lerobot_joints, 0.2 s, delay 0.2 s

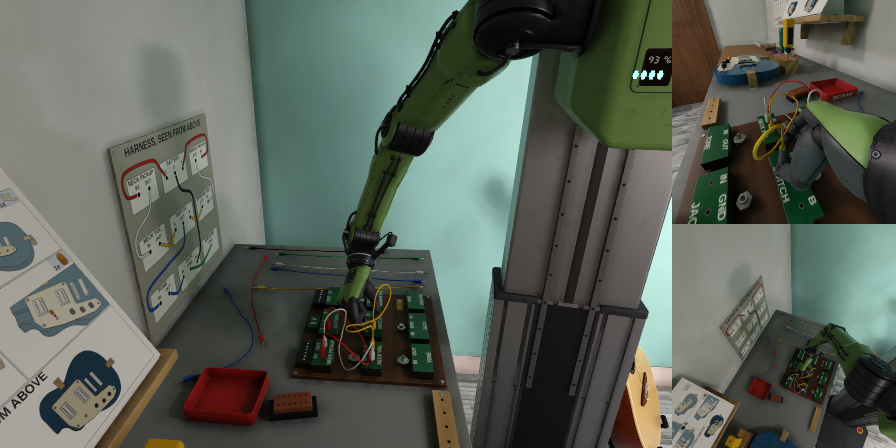R joints -53 28 46 58 68, -45 -372 841, 27 48 -83, 90 -44 3, 0, tips 17 35 106, 19 54 110, 7 45 63, -10 43 56. Torso joints 913. Base. Camera 725 -216 1412, -88 -27 -38, -29 96 -2
{"j1.pos": -53.5, "j2.pos": 28.1, "j3.pos": 46.5, "j4.pos": 58.2, "j5.pos": 67.8, "grip.pos": 0, "thumb_x.pos": 17.0, "thumb_y.pos": 34.7, "thumb_z.pos": 106.3, "index_x.pos": 19.0, "index_y.pos": 53.6, "index_z.pos": 109.7, "middle_x.pos": 6.6, "middle_y.pos": 45.1, "middle_z.pos": 62.9, "ring_x.pos": -10.0, "ring_y.pos": 43.2, "ring_z.pos": 56.0, "t1.pos": 913.3, "forward.pos": 0.0, "left.pos": 0.0, "turn_left.pos": 0.0}

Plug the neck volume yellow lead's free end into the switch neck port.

{"j1.pos": -52.0, "j2.pos": 27.4, "j3.pos": 44.4, "j4.pos": 58.8, "j5.pos": 67.9, "grip.pos": 0, "thumb_x.pos": 20.0, "thumb_y.pos": 56.6, "thumb_z.pos": 92.3, "index_x.pos": 24.0, "index_y.pos": 31.6, "index_z.pos": 91.6, "middle_x.pos": 6.6, "middle_y.pos": 45.1, "middle_z.pos": 63.0, "ring_x.pos": -10.0, "ring_y.pos": 43.2, "ring_z.pos": 56.1, "t1.pos": 913.1, "forward.pos": 0.0, "left.pos": 0.0, "turn_left.pos": 0.0}
